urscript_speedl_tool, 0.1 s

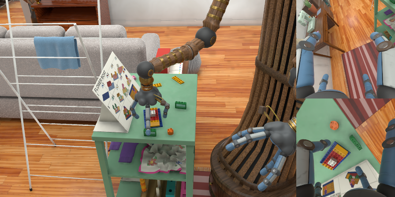R -61 1019 1315, 1 100 7, -100 1 5, 121, tips 0 -75 179, 146 0 158, 0 65 179, -146 0 157. L 287 827 789, -75 65 -7, -16 -8 98, 195, tips 0 110 179, 110 0 179, 0 -110 179, -110 0 179. Base. Camera 1869, -4 57 82, 100 7 0

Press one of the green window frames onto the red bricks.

speedl(in_tool([0.080, 0.004, -0.012, -0.02, -0.05, 0.13]), a=5) # right
rq_move(120) # right
set_thumb([0.000, 0.036, 0.000]) # right
set_index([0.000, 0.000, 0.000]) # right
set_middle([0.000, -0.040, 0.000]) # right
set_ring([0.000, 0.000, 0.000]) # right
speedl(in_tool([0.000, 0.000, 0.000, 0.00, 0.00, 0.00]), a=5) # left
rq_move(0) # left
set_thumb([0.000, 0.000, 0.000]) # left
set_index([0.000, 0.000, 0.000]) # left
set_middle([0.000, 0.000, 0.000]) # left
set_ring([0.000, 0.000, 0.000]) # left
set_base([0.000, 0.000, 0.00])
